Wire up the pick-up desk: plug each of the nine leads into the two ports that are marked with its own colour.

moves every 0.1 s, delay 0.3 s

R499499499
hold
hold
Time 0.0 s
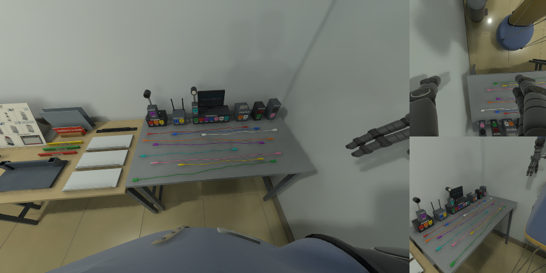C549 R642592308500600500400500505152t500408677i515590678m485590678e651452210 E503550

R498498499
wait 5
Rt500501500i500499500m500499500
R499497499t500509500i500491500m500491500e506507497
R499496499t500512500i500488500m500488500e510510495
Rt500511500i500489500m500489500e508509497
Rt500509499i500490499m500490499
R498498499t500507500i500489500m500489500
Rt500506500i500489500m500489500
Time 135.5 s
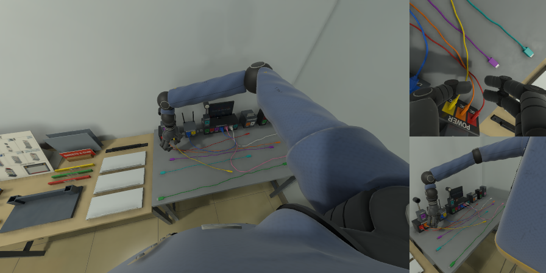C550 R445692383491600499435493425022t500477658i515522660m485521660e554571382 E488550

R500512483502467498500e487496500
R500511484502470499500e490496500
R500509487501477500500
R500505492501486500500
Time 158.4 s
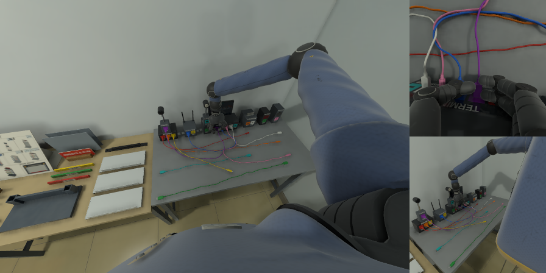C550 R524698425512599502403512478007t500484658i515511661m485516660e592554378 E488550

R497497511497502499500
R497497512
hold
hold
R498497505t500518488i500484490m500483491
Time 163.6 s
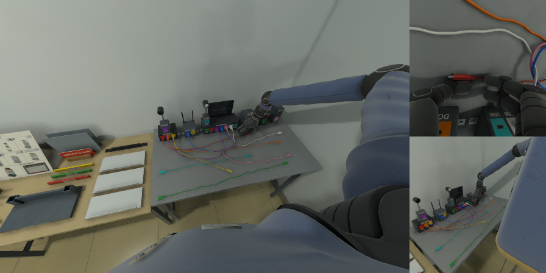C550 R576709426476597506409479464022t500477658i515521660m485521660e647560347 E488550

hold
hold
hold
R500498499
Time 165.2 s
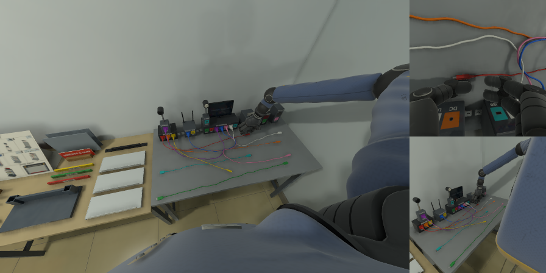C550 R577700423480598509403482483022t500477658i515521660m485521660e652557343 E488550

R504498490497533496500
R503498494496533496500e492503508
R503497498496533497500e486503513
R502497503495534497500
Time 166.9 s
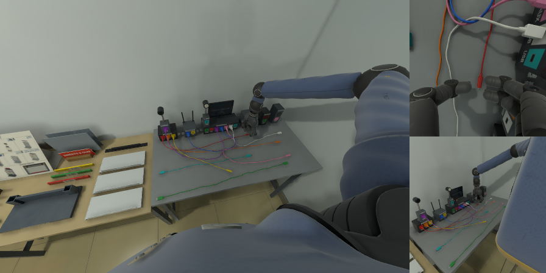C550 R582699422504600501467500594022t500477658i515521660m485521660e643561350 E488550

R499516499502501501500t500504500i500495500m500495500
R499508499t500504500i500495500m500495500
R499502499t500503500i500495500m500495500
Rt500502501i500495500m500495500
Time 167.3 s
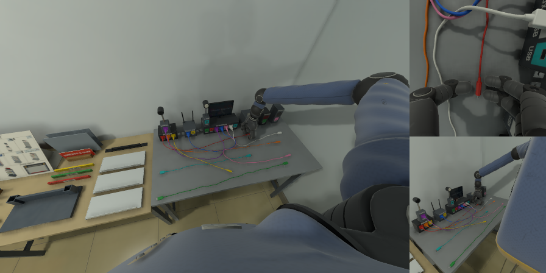C550 R582708423499600506474494596021t500477658i515521660m485521660e645567348 E488550

Rt500502501i500495500m500495500
Rt500502501i500495500m500495500
Rt500503501i500495500m500495500
Rt500498501i500495500m500501500
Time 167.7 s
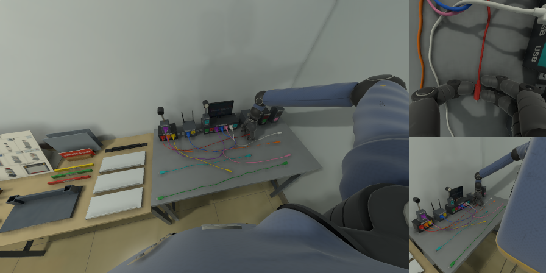C550 R582711423499600507474493596010t500482657i515515660m485515660e645568348 E488550

R500501499t500506498i500494497m500494497
Rt500514493i500488493m500488493
Rt500520489i500484490m500482490
R500499499t500519489
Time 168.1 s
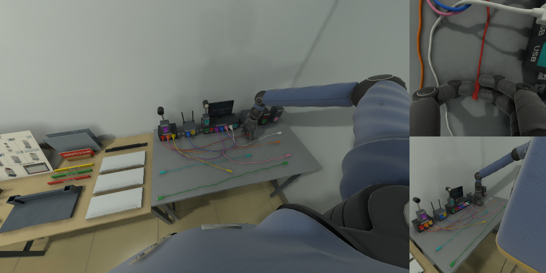C550 R582710423499600507474493596006t500483658i515510660m485511661e645568348 E488550

R500496499
R499491497500499500500t500519489m500482490
R497479492499493500500i500484490e503489499
R494468485498486499500t500519488e505482498
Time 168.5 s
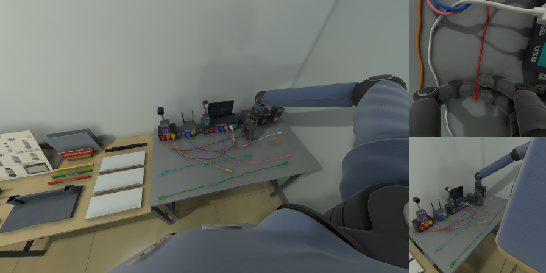C550 R582711423498600507474493596002t500485657i515509659m485511660e645568348 E488550

R490461477497480498500e504479499
R484463472496475497500
R474468469496470496500
R463477468496468495500
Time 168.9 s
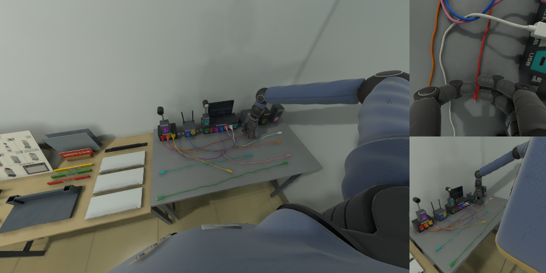C550 R581703420498600506464494593002t500485657i515509659m485511660e647563346 E488550

R450486468496466494500e469490526
R442491473496466494500e457491534
R439496483497466494500e447493538
R440500492498466494500
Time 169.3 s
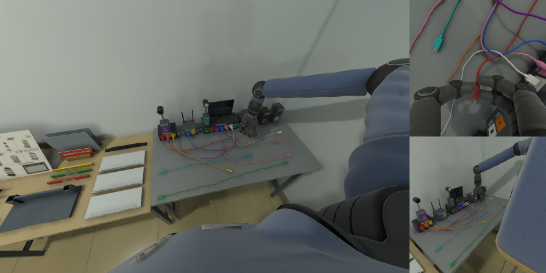C550 R571690408502600502431500573002t500485657i515509659m485511660e646555348 E488550

R440501501499466494500
R439503506500466494500e434501534
R438505511501466495500e432499531
R444506514501469495500
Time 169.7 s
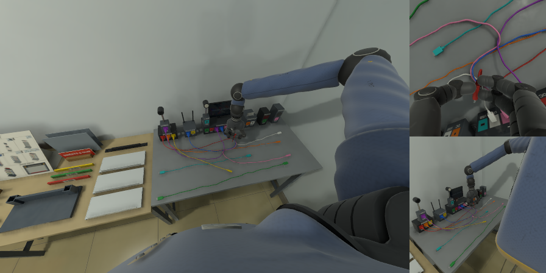C550 R548690401510599501406509531002t500485658i515508659m485510660e626553362 E488550

R457509518501477497500
R470511520501486498500
R483512521
R490511519
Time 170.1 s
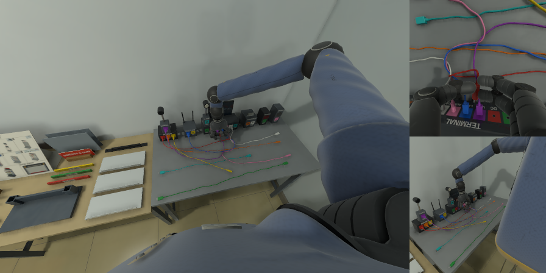C550 R524692405516598508403517485002t500485658i515508659m485510660e600553375 E488550

R495508515
R497504509501500501500
hold
hold
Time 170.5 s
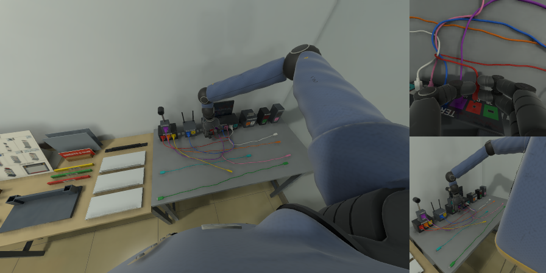C550 R515698414517598510406520473002t500485658i515508659m485510660e588556378 E488550

R499499499501500500500
R499499499
hold
R499499499
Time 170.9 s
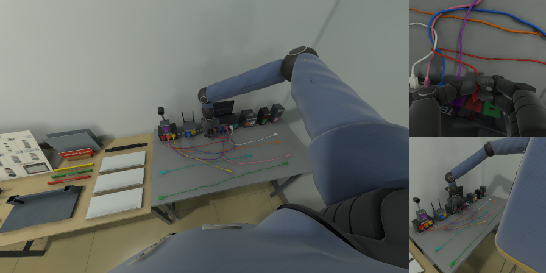C550 R515699417517598511406519473002t500485658i515508659m485510660e587557378 E488550

R500500501
R500502503
R499502505
R498502505e495503501
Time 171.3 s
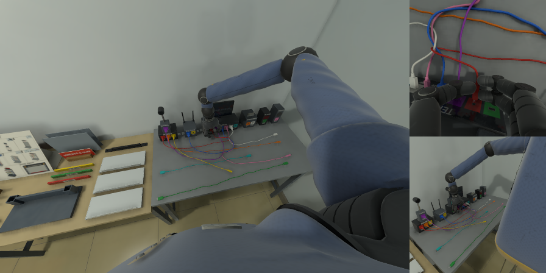C550 R515699417517598511406519473002t500485658i515508659m485510660e587558379 E488550

R498500505e496500501
R499499505
R499500504
R499500505
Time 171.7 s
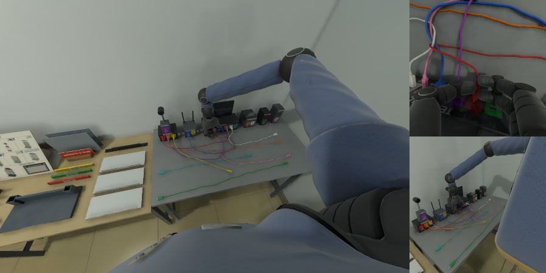C550 R514701419517598511406519473001t500485658i515508659m485510660e586559379 E488550

hold
hold
R499498503
R499496504
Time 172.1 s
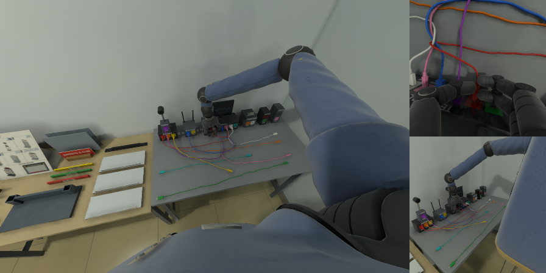C550 R514700421517598511406520473001t500485658i515508659m485510660e585557380 E488550

R498495506
R497494507
R497494509
R497495510
hold
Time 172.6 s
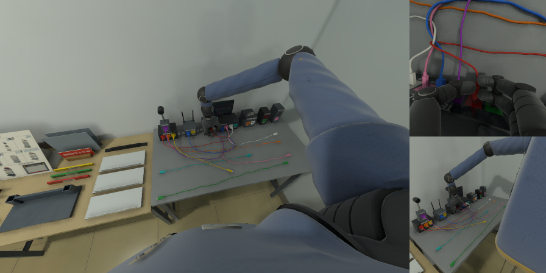C550 R514699421517598511406520473002t500485658i515508659m485510660e585557380 E488550

hold
R497496506t500520487i500483490m500481488
hold
R497496507
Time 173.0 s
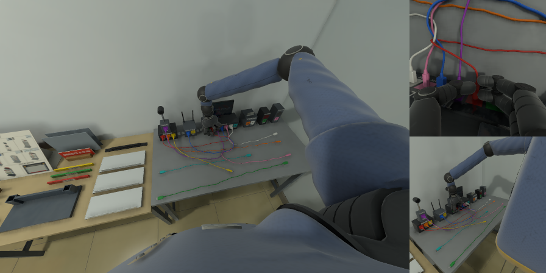C550 R514699422517598511406519473002t500485658i515508659m485510661e584557380 E488550

R497496509
R496496510
hold
R496496510
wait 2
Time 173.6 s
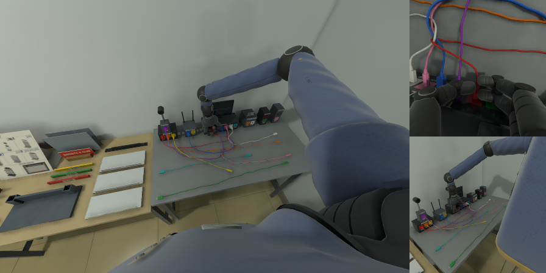C550 R514699423517598510406519473002t500485658i515508660m485510661e584557380 E488550

R496496512
R496495513
hold
R496496512
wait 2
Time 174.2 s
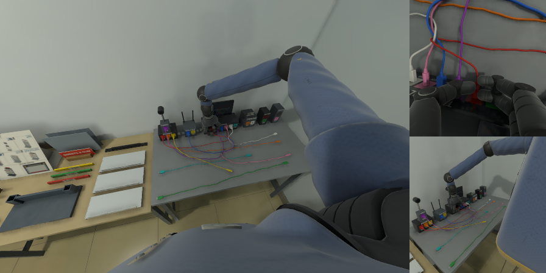C550 R513699423517598511406519473002t500485659i515508660m485510660e584557381 E488550

R498496505m500482489
R499496500t500515491i500490493m500489493
R499497499t500502496i500503498m500501497
Rt500494500i500512500m500511500
Rt500492500i500514500m500512500
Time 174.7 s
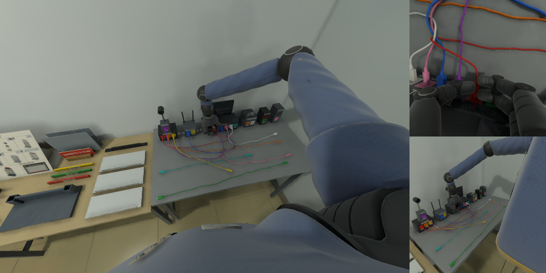C550 R514699423517598511406519473002t500485659i515508660m485510660e584557380 E488550

Rt500491502m500513501
Rt500495501i500505501m500509501
Rt500499500m500506500
Rm500501500
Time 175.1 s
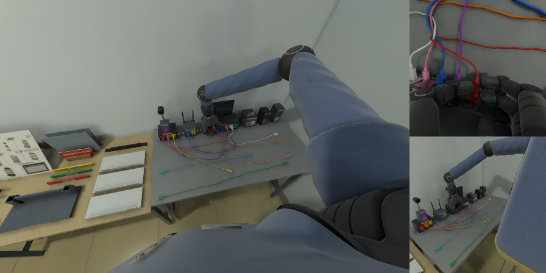C550 R514698422517598511406519473017t500479658i515519659m485518660e585557379 E488550

Rm500498500
R500498498t500501500m500496500
R501499496501501499500
R502500494501503497500
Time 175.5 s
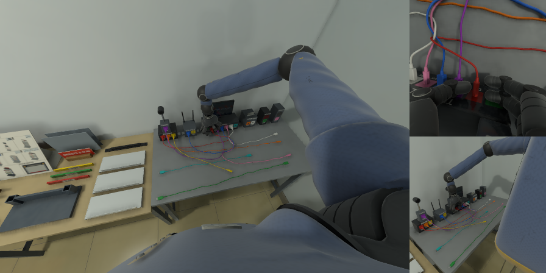C550 R514698422517598511406519473024t500476658i515522660m485525660e585557379 E488550

R503501492501505495500
R503501492501505495500
R502501493501504497500
R502501495500502498500
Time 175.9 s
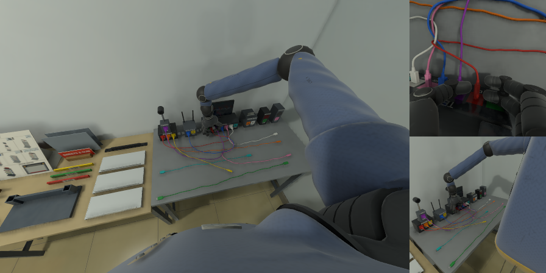C550 R514698421519597512405522476022t500477658i515522660m485521660e584557379 E488550

R501500497500501499500
hold
hold
Rt500504500i500495500m500495500
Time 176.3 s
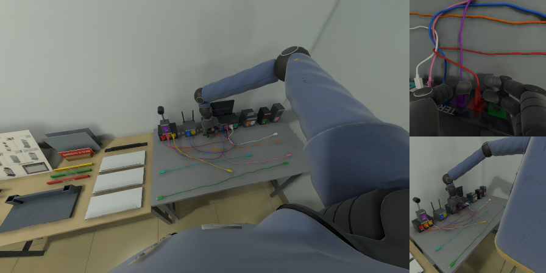C550 R516699419524596511405526480022t500477658i515522660m485521660e581558380 E488550

hold
Ri500495500m500495500
Rt500503500i500495500m500495500
Rt500503500i500495500m500495500
Rt500503500i500495500m500501500
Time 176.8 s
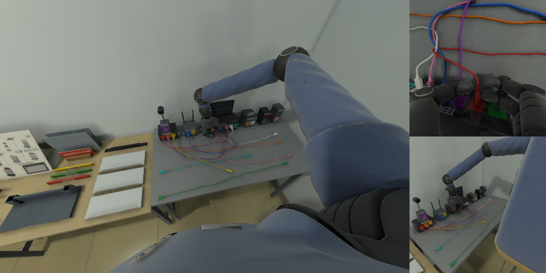C550 R516700419524596511405526480016t500480659i515519660m485518660e581558380 E488550

R500498499t500504500i500495500m500501500
Rt500504500i500495500
Rt500504500i500495500
Rt500504500
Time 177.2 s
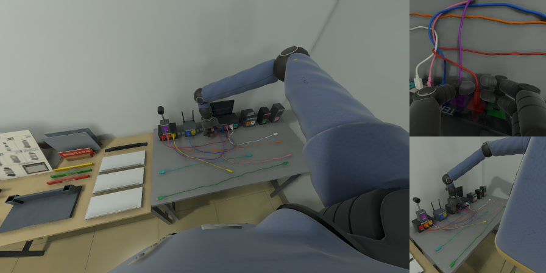C550 R516699419524596511405526480009t500483659i515513660m485515661e581558380 E488550

Rt500504500i500495500
Rt500499500i500494500
Rt500507495i500493496m500493497
Rt500515490i500488491m500486493
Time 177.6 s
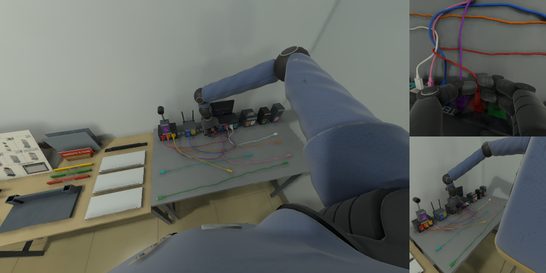C550 R516699419524596511405526480002t500488659i515508661m485517660e581558380 E488550

Rt500521485i500484488m500481490
hold
hold
hold
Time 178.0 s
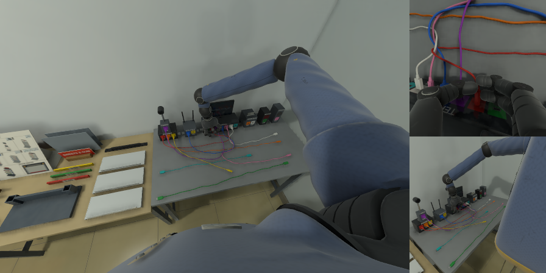C550 R516699419524596511405526480000t500489658i515505660m485515660e581558380 E488550

R499498501
R498497503e495500501
R498497505t500518487e494498501
R498497507e495501501
R498497506
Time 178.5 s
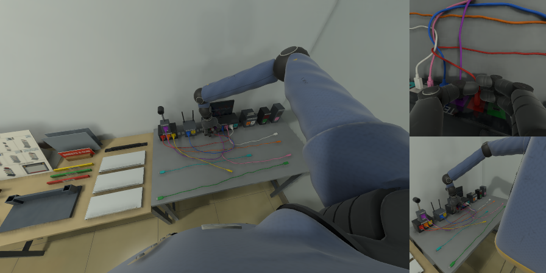C550 R516699419524596511406526480000t500490657i515505660m485515660e581558380 E488550

R498498506
hold
hold
R498498502
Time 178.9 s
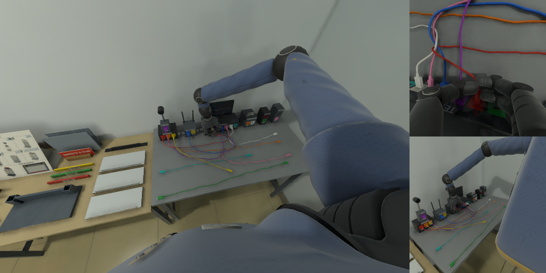C550 R515699420524596511406526479000t500490657i515505660m485515660e580557381 E488550

R499498499t500511492i500492494m500488494
Rt500498498i500505498m500499497
Rt500488502i500515500m500506500
Rt500486503i500517501m500507500
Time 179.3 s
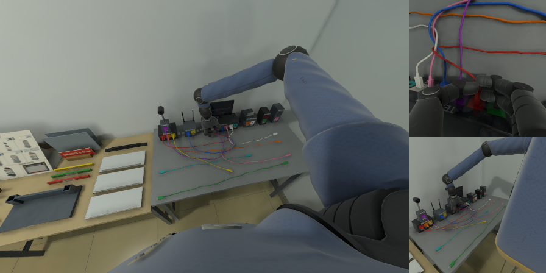C550 R515699420524596512406526480000t500490657i515505660m485515660e580557381 E488550

R499497499t500486503i500515502m500507501
Rt500494500i500506501m500503501
Rt500498500i500501500
R500498499
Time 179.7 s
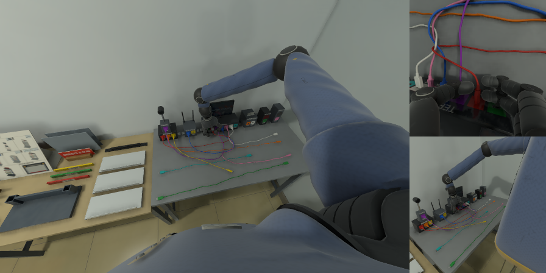C550 R515699420524596511405526480017t500479659i515519660m485520660e580557380 E488550

R500494498t500501500
R500488495t500501500
R502481484499500504500t500501500
R505476474498499508500t500501500
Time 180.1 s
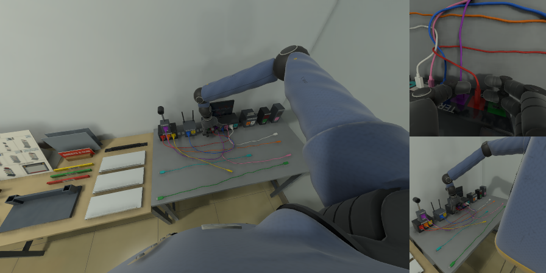C550 R515699419524596511405526480024t500476659i515522660m485522660e580557380 E488550

R509479468498492510500e550488487
R509485468497483508500e544490487
R507492472497474505500e533491489
R504496477498467503500
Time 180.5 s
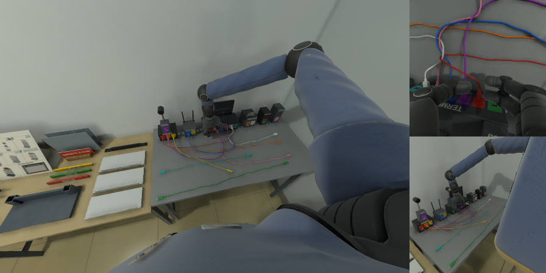C550 R517691412517598510404519478022t500477659i515522660m485522660e590553378 E488550

R504499479498464501500
R506498480498464501500
R507498479498464501500e521492491
R507498477499464501500
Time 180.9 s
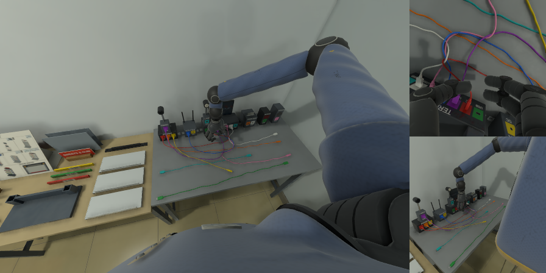C550 R519689402506599512419512442022t500477659i515522660m485522660e604549374 E488550

R507498477499464500500
R506499478498464500500
R505498481498464500500e525510488
R505498481498464500500e525512488
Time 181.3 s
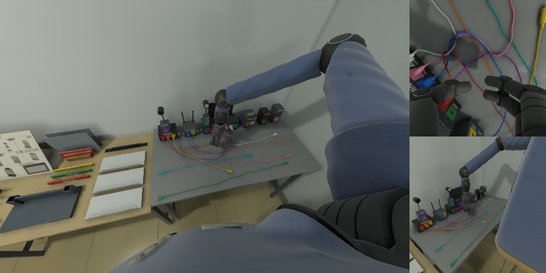C550 R522690393499599512459511409022t500477659i515522660m485522660e612546370 E488550

R506499480498463500500e519505490
R505498481499463500500e512497493
R505501480499463500500e514507492
R505496480499464499500
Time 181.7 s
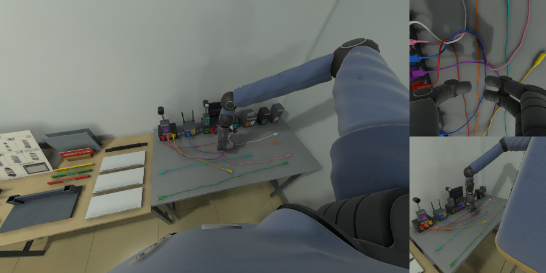C550 R524690385494600508509508401022t500477659i515522660m485522660e620550366 E488550

R506499479499464499500
R505499480499464499500e509505495
R505499480499464499500e507502496
R505499480499464499500e503500498
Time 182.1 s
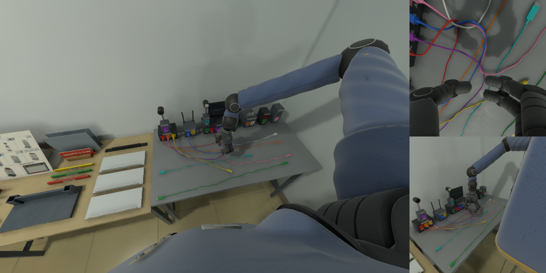C550 R527689377492600503559507419022t500477659i515522660m485522660e625548363 E488550

R505500480499464499500e507511496
R505500480499464498500
R505502480499464498500
R504502482500464499500
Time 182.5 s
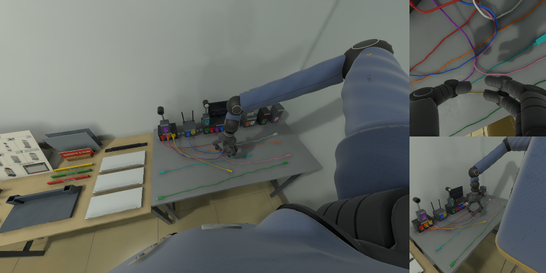C550 R529689369493600499591505459022t500477659i515522660m485522660e627548362 E488550

R504503482500463499500
R504504482500464499500
R504506482500464499500
R504507482501464499500
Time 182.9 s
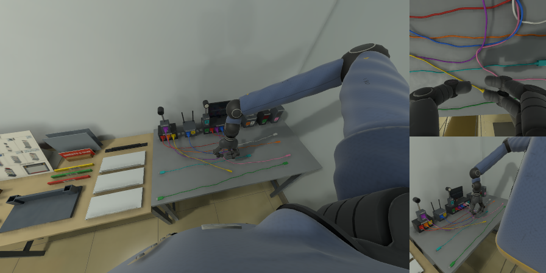C550 R531691361497600496599504510022t500477659i515522660m485522660e627551362 E488550

R504508482501464499500
R504509482501464499500e503517499
R504510483501465499500
R504510485501468499500
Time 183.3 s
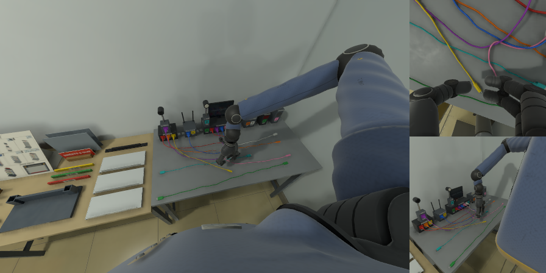C550 R533694355501600496581502559022t500477659i515522660m485522660e625552364 E488550

R502507489500475500500
R500505492500484500500
R500501496500492500500
hold
